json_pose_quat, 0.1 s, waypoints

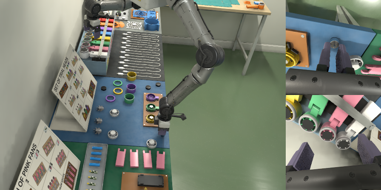R 150 -261 247, 0 -7 -100, -7 99 -7, 94. L 178 472 35, 0 0 -100, 63 78 0, 16. Base. Camera 1015 1210 1182, -52 -57 -64, -78 62 9
{"right": {"position": [0.150, -0.261, 0.247], "rotation": [0.000, -0.035, 0.999, -0.037], "gripper": 0.094}, "left": {"position": [0.178, 0.472, 0.035], "rotation": [0.001, -0.333, -0.943, 0.001], "gripper": 0.016}, "base": [0.000, 0.000, 0.000]}

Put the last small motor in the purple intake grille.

{"right": {"rotation": [0.003, -0.035, 0.999, -0.032]}, "left": {"position": [0.179, 0.472, 0.031], "rotation": [0.000, -0.331, -0.944, 0.000], "gripper": 0.015}, "base": [0.000, 0.000, -0.001]}
